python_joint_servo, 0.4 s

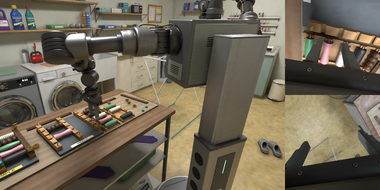R joints 135 33 -90 137 -76 43 -161, 339 -187 453, 0 0 -100, 0 100 0, 110. L joints 87 91 -115 122 -65 -15 55, 272 529 97, 1 0 -100, 89 45 1, 44. Torso joints 833. Base. Camera -610 589 582, 85 -34 -40, -36 -93 1
right.servo_j([2.362, 0.570, -1.575, 2.385, -1.327, 0.756, -2.802])
right.gripper.move(0.110)
left.servo_j([1.514, 1.588, -2.015, 2.128, -1.131, -0.264, 0.954])
left.gripper.move(0.044)
torso.move(0.833)
base.move(0.000, 0.000, 0.000)

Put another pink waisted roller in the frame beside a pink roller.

right.servo_j([2.364, 0.569, -1.572, 2.388, -1.325, 0.758, -2.795])
left.servo_j([1.442, 1.413, -2.024, 2.188, -1.084, -0.344, 1.165])
